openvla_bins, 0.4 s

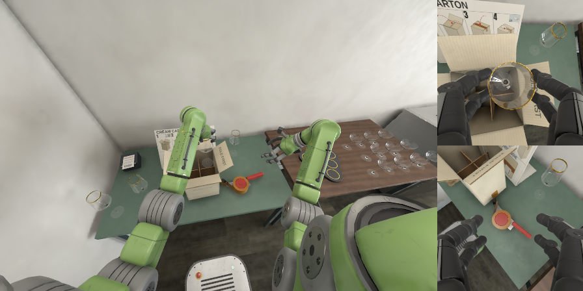R 251 31 722, -50 33 80, 50 -65 57, 78, tips 18 -47 147, 18 47 147, -18 47 147, -18 -47 147. L -74 -35 768, 7 25 97, 99 -14 -4, 53, tips 19 35 147, 18 -34 147, -18 -37 147, -18 36 147. Base. Head -10 48. Camera 948, 0 -67 -74

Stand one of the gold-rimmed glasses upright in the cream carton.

128 128 128 128 128 128 158 128 128 128 128 128 128 128 128 128 128 128 128 125 169 171 131 130 126 78 128 128 128 128 128 128 128 128 128 128 128 128 128 128 128 128 128
